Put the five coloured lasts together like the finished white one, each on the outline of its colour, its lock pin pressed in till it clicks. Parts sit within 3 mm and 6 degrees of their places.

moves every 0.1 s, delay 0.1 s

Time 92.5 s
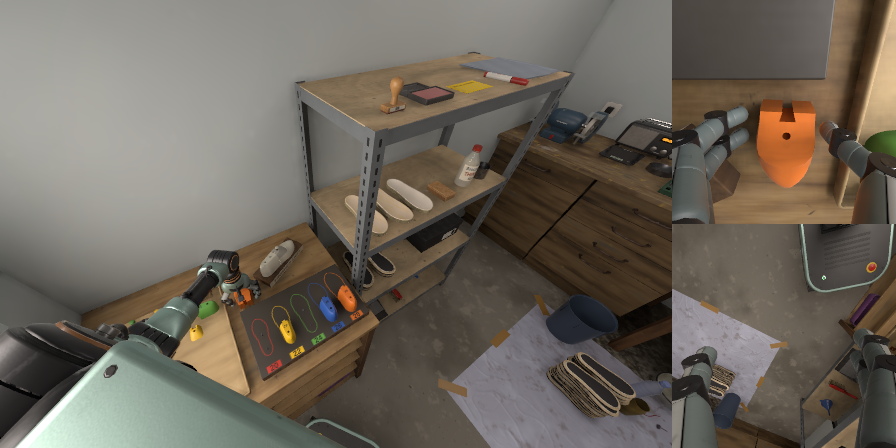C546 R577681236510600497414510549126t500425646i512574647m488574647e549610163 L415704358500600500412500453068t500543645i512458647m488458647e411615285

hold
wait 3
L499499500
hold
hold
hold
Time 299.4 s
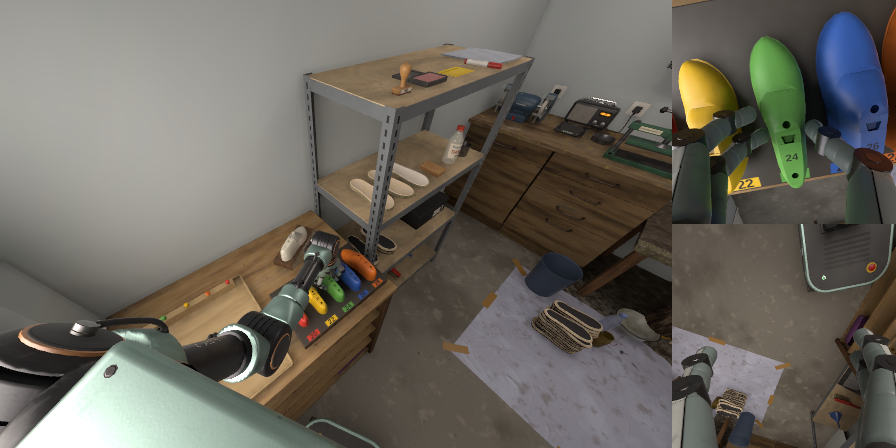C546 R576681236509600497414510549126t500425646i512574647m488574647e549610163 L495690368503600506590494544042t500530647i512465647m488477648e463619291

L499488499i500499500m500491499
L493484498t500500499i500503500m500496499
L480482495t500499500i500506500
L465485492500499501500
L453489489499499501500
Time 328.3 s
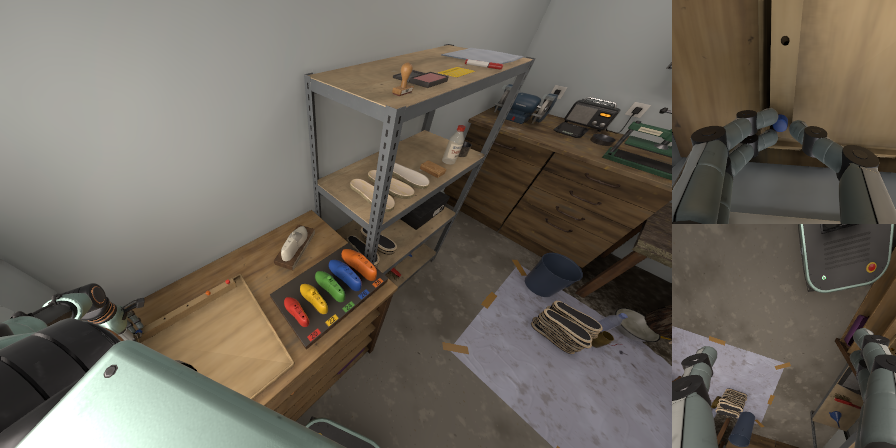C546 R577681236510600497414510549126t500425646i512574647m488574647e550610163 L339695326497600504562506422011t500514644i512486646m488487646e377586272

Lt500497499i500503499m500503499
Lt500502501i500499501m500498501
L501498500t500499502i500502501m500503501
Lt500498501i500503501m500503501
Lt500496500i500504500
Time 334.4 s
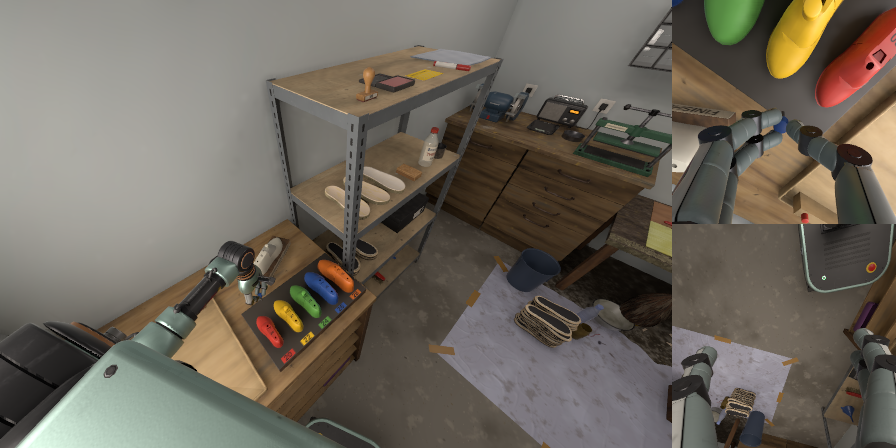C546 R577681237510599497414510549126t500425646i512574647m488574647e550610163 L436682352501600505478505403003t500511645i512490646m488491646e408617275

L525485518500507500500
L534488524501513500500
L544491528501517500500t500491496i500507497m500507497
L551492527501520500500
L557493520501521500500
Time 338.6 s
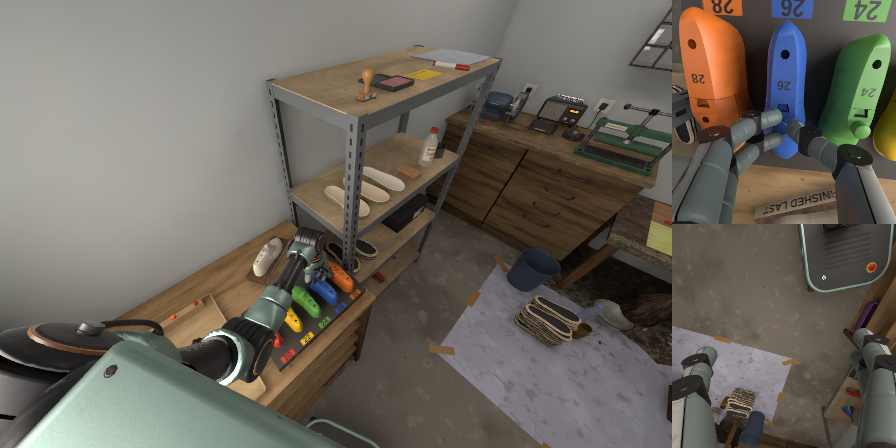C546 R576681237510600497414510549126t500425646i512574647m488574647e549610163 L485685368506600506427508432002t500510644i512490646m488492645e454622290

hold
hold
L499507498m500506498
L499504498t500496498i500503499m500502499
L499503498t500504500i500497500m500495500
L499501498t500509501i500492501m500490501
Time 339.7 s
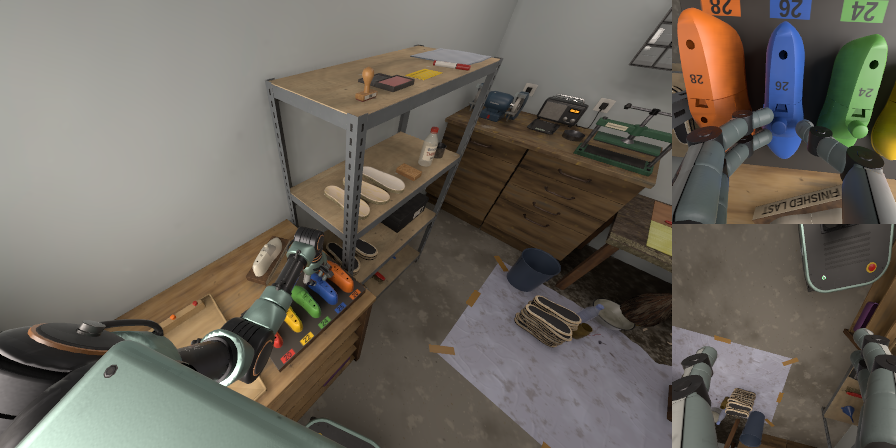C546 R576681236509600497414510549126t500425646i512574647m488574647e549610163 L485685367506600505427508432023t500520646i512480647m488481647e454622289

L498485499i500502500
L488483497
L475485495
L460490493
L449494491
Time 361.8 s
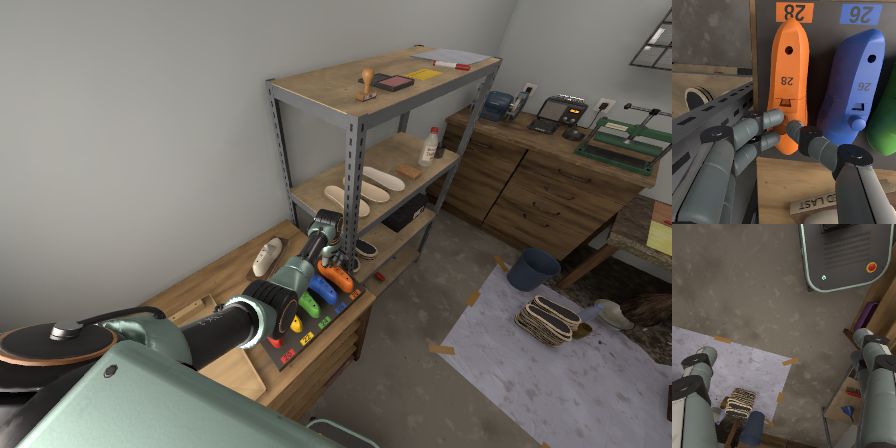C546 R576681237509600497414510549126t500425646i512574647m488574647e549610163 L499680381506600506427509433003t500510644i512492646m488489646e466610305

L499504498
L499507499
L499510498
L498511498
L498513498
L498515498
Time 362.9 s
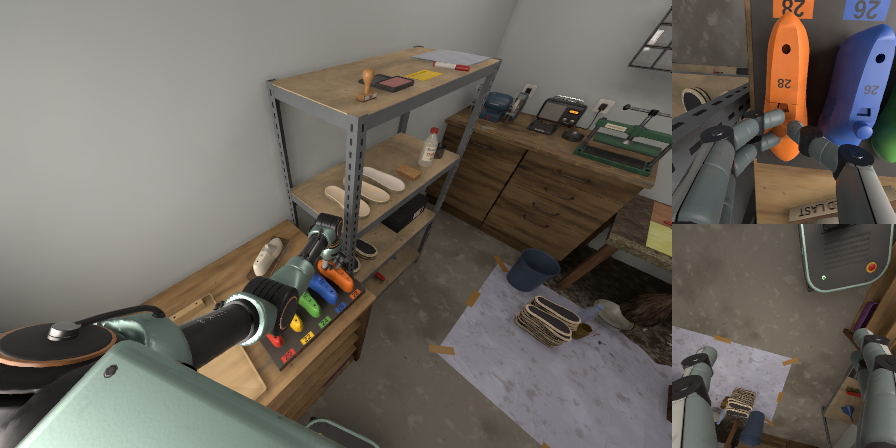C546 R577681237510600498414509549126t500425646i512574647m488574647e549610164 L499684382506600507427509433002t500510644i512493645m488490645e467609307

L499512499
L499513499
L499514499
hold
hold
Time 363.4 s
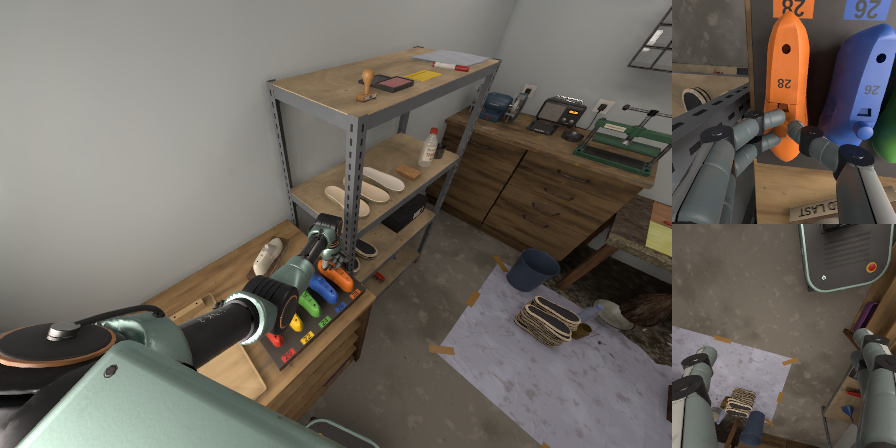C546 R577681237510600498414509549126t500425646i512574647m488574647e549610165 L499684383507600507427509433002t500511644i512493645m488490645e467609308

L500510499t500493498i500504499m500505499
L500507499500500500500t500498500i500501500m500502500
L500503499t500501500i500499500m500499500
L500500499t500502500i500497500m500498500
L500499499t500503500i500496501m500496500
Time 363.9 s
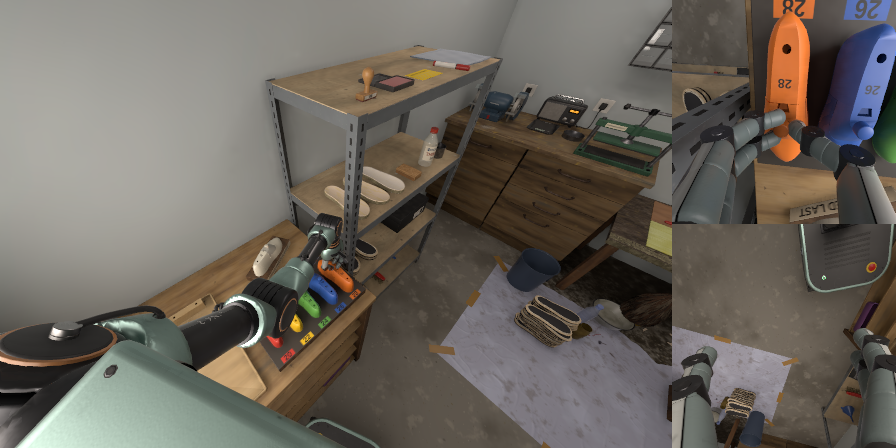C546 R576681237509600497414510549126t500425646i512574647m488574647e549610163 L499684381507600506427509433005t500513644i512493644m488490645e466610305

Lt500504500i500494501m500495500
Lt500506500i500490501m500494500
L499498499t500505501i500488502m500495501
Lt500503501i500492501
Li500497501
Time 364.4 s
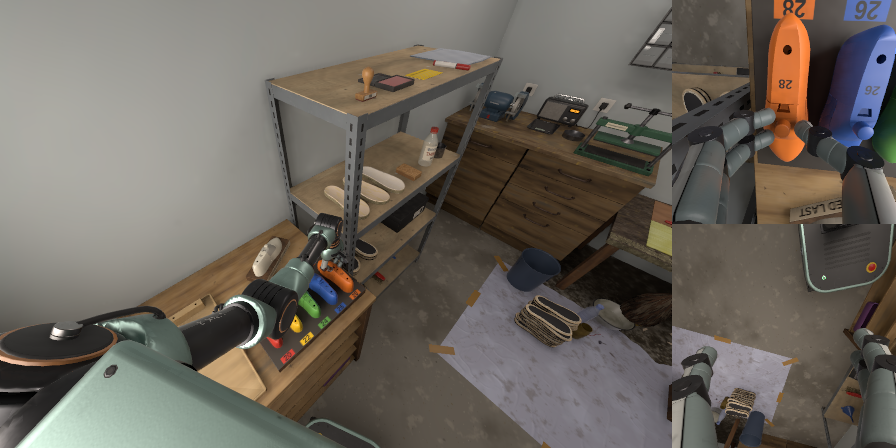C546 R576681236510600497414510549126t500425646i512574647m488574647e549610163 L499684381506600507427509433021t500520645i512481646m488483646e466610305

L500499499
Li500501500m500499500
hold
hold
L499499499
L498500499
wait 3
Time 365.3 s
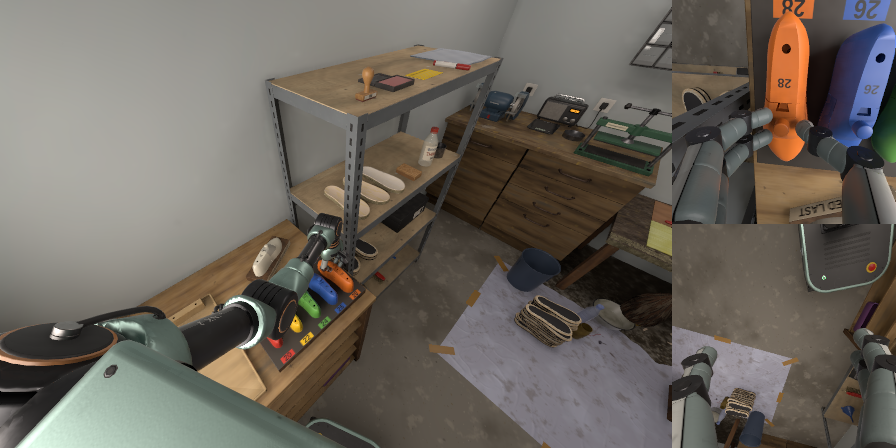C546 R576681236510600497414510549126t500425646i512574647m488574647e549610162 L499684381507600507427509433022t500520645i512481646m488481646e466610304

L500495499
L500492499500500501500
L501489500497500504500
L501488501493500506500
L502490502495500505500
L500496501498500502500
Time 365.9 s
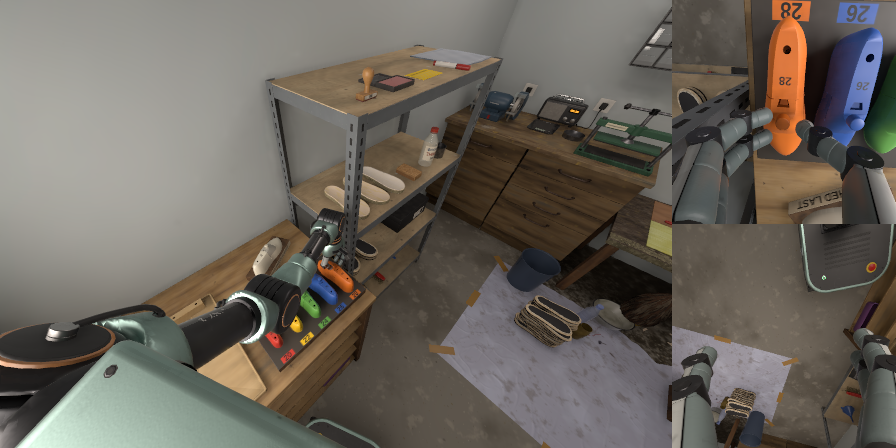C546 R576681237510600497414510549126t500425646i512574647m488574647e549610163 L499680381501600501426501432022t500520645i512481646m488481646e469605309

hold
hold
hold
hold
L500499499t500495500i500505500m500505500
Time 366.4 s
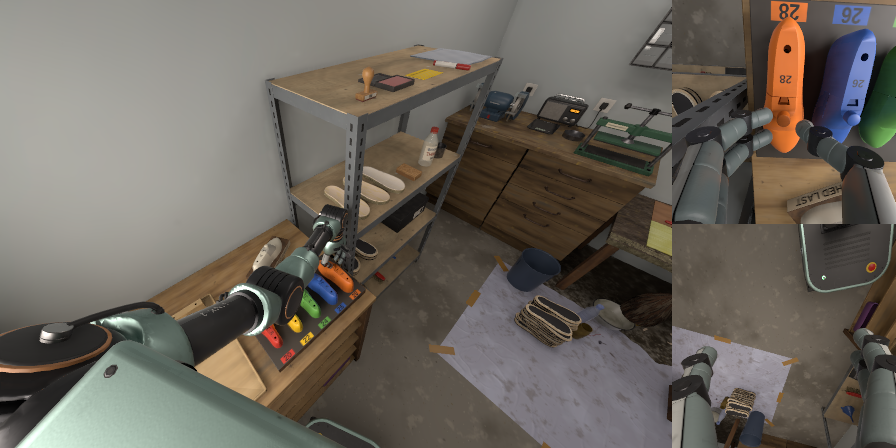C546 R576681236510600497414510549126t500425646i512574647m488574647e549610162 L499680381500600500426500432022t500520645i512481646m488481646e469605309

hold
Lt500495500i500505500
Lt500495500i500505500m500505500
Lt500495500i500505500m500505500
Lt500495500i500505500m500505500
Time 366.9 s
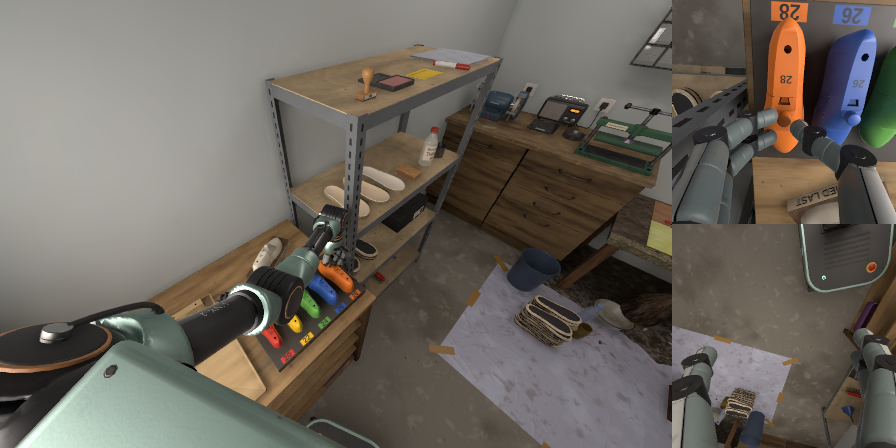C546 R576681236509600497414510549126t500425646i512574647m488574647e549610162 L499680381500600500426500432009t500513645i512488647m488487647e469605309

Lt500495500i500505500m500505500
Lt500495500i500505500m500505500
Lt500496500i500505500m500505500
Lt500497499i500503499m500503499
Lt500493497i500505498m500505498
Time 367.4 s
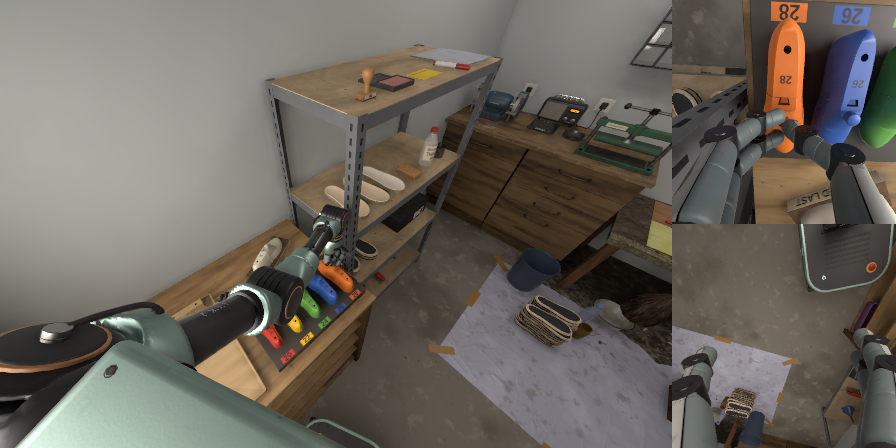C546 R576681236509600497414510549126t500425646i512574647m488574647e549610162 L499680381500600500426500432000t500506646i512494647m488494647e469605309

Lt500489495i500508496m500508496
Lt500492497i500506498m500506498
L499500499t500499500i500501500m500501500
L499502499
L499504499
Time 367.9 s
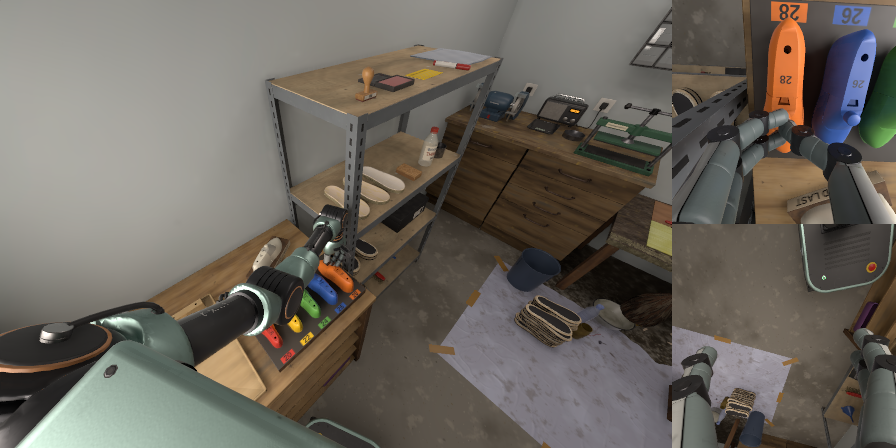C546 R576681236509600497414510549126t500425646i512574647m488574647e549610162 L499680381500600500426500432000t500504645i512496646m488496646e469605309

L499505499
L499506499t500497499i500503499m500503499
L500508499t500494497i500505498m500505498
L500509499t500492496i500507497m500507497
L499509499
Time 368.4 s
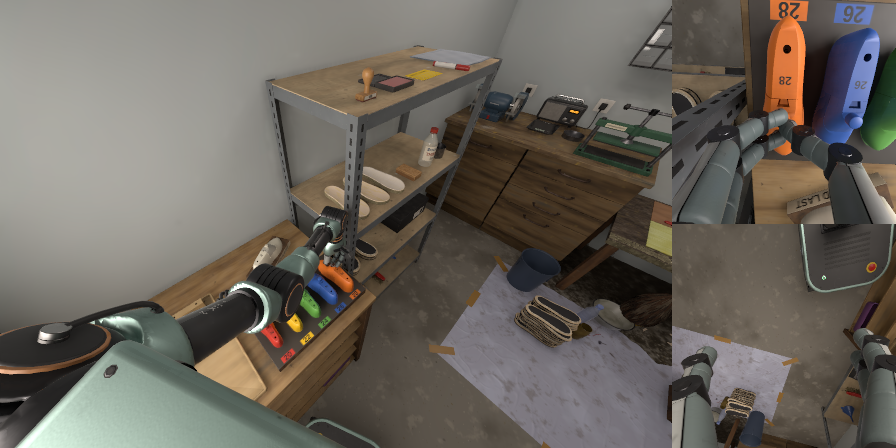C546 R577681237510600497414510549126t500425646i512574647m488574647e549610164 L499681382500600501426500432000t500504645i512496646m488496646e469604311

Lt500490496i500508497m500507497
Lt500490496
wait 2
L500506499t500495497i500502498m500502498
L500504499t500511501i500487501m500487501
L500502500t500524502i500472502m500476502
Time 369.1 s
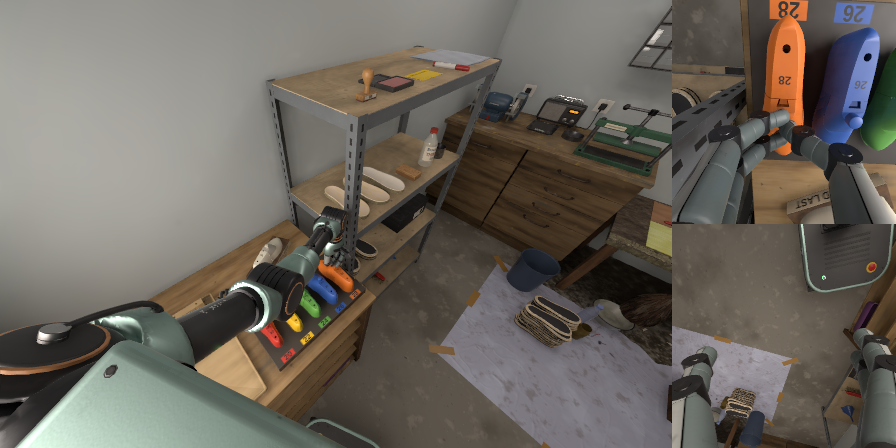C546 R577681237510600498414509549126t500425646i512574647m488574647e549610164 L499681382500600501426500432000t500504644i512497646m488497646e470604312

L500500499t500530502i500467501m500472501
L500496499t500527500i500475500m500475500
L499495498t500515499i500487499
L499495498
L499494499
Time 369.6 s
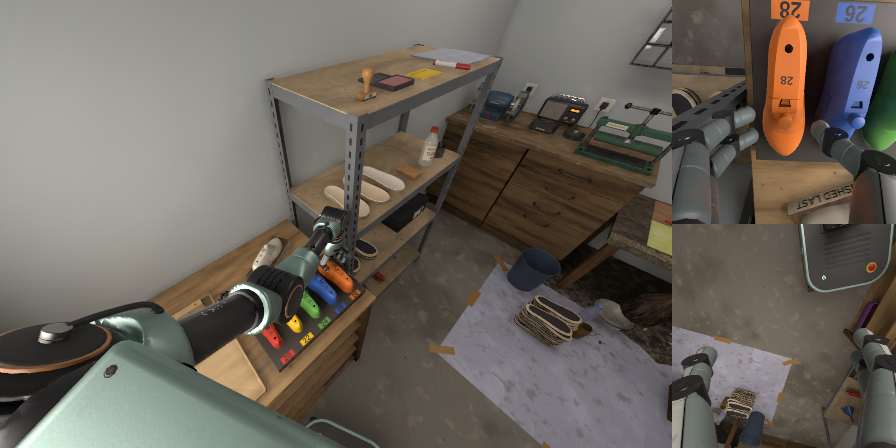C546 R576681236509600497414510549126t500425646i512574647m488574647e549610162 L499681381500600500426500432058t500538645i512463647m488464647e469605309

L499491499
L500488498
L500483492
L500479483
L500475472
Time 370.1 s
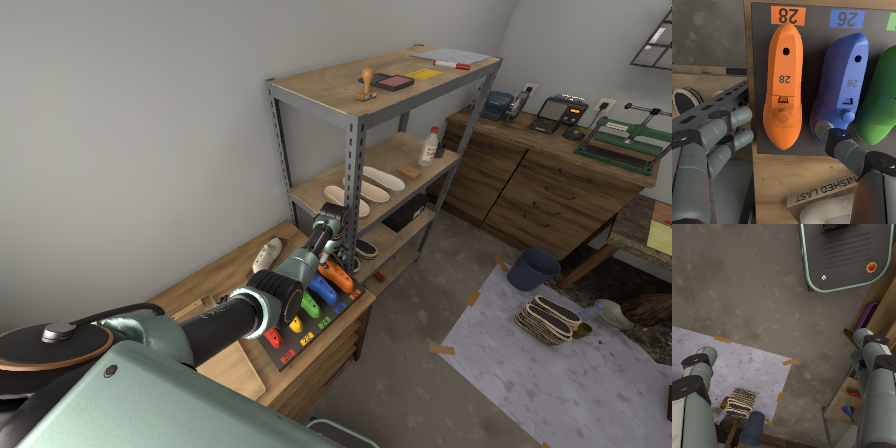C546 R576681236509600497414510549126t500425646i512574647m488574647e549610162 L499676380500600500426500432060t500539645i512462646m488462647e469607307

L501474466
L501475463
L501478466
L501483471
L500488477
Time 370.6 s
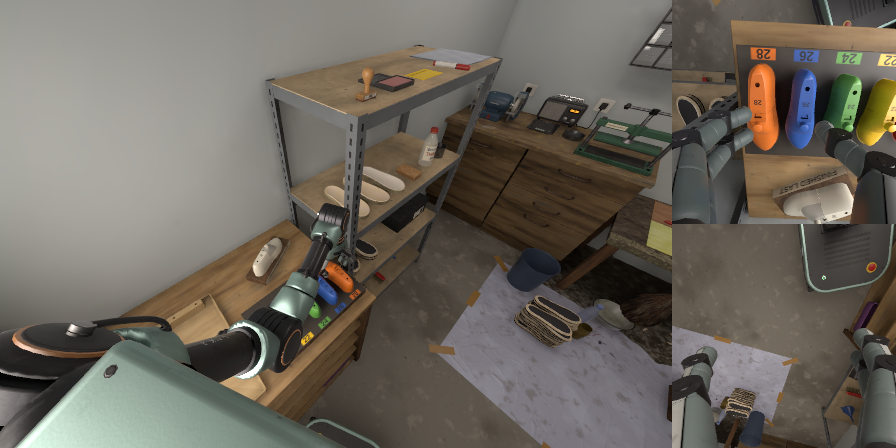C546 R576681237510600497414510549126t500425646i512574647m488574647e549610163 L500662363500600501426501433060t500539645i512462646m488462647e470618289

L500494487
hold
hold
hold
hold
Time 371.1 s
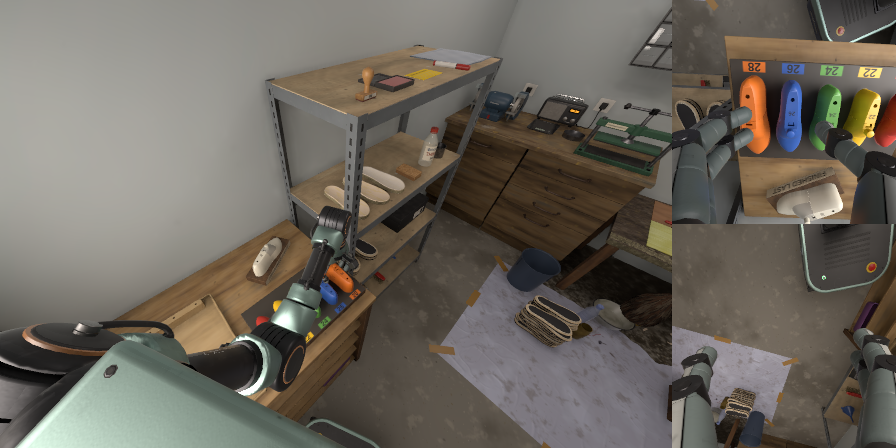C546 R576681237509600497414510549126t500425646i512574647m488574647e549610163 L500660358500600500426500432060t500539645i512462646m488462647e470619286

hold
hold
hold
hold
hold
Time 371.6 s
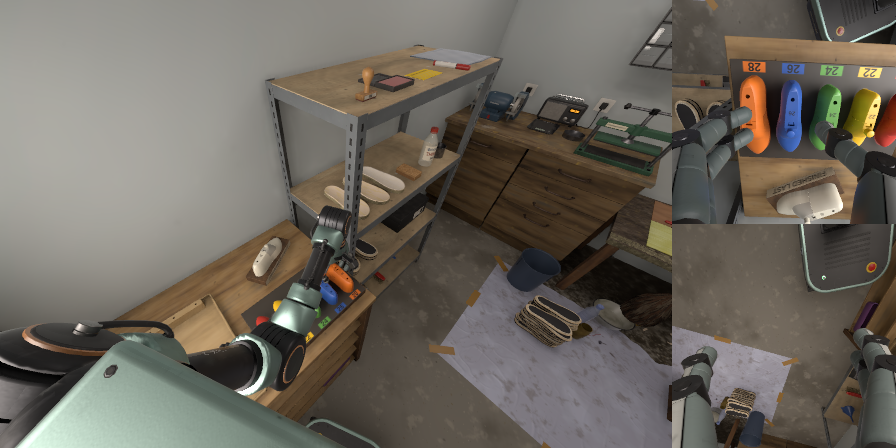C546 R576681237509600497414510549126t500425646i512574647m488574647e549610163 L500660358500600500426500432060t500539645i512462646m488462647e470619286

hold
hold
hold
hold
hold
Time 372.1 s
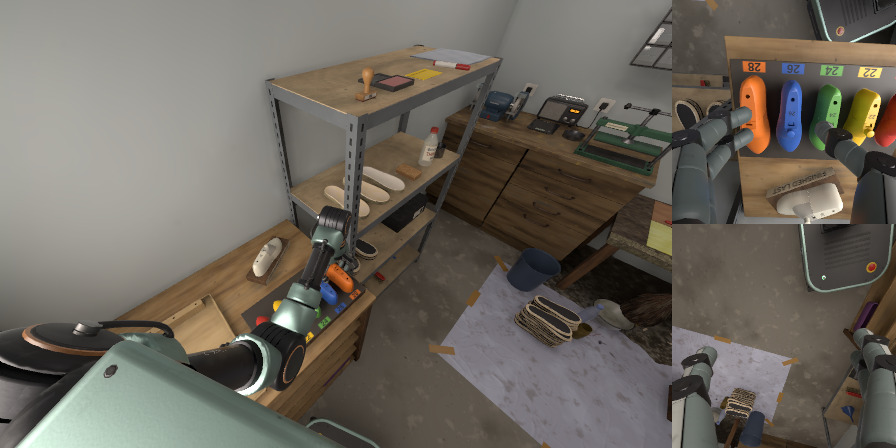C546 R576681237509600497414510549126t500425646i512574647m488574647e549610163 L500660358500600500426500432060t500539645i512462646m488462647e470619286

done
